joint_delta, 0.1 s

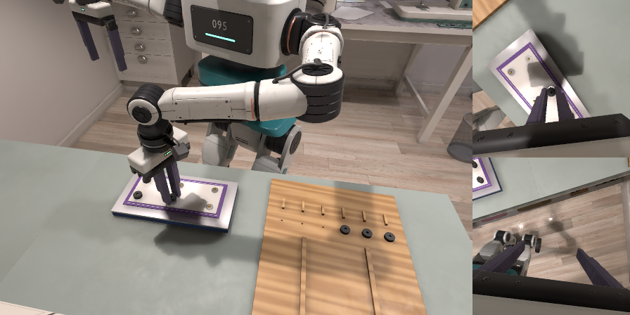R joints 120 79 -89 128 -66 110 -127, 299 -329 230, 0 0 -100, 0 -100 0, 128. L joints 93 24 -98 88 -87 83 151, 490 93 57, 0 0 -100, 100 -4 0, 20. Torso joints 314. Base. Camera 766 479 587, -61 -42 -67, -57 82 0

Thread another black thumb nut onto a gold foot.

L496501498502496496501480 B500500500
